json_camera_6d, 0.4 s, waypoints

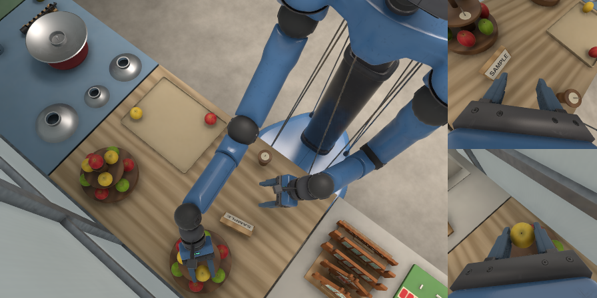R -63 380 1156, 16 87 47, -97 23 -8, 47. L 134 153 1269, -67 20 72, 7 -94 33, 61. Base. Camera 1373, 0 -33 -94
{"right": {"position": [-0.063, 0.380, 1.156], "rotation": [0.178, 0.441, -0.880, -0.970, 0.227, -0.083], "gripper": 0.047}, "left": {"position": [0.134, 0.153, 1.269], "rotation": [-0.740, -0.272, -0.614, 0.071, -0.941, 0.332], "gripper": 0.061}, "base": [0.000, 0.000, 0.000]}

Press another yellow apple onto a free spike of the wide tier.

{"right": {"position": [-0.064, 0.387, 1.174], "rotation": [0.178, 0.442, -0.879, -0.971, 0.226, -0.083], "gripper": 0.041}, "left": {"position": [0.135, 0.153, 1.269], "rotation": [-0.740, -0.272, -0.615, 0.071, -0.941, 0.332], "gripper": 0.061}, "base": [0.000, 0.000, 0.000]}
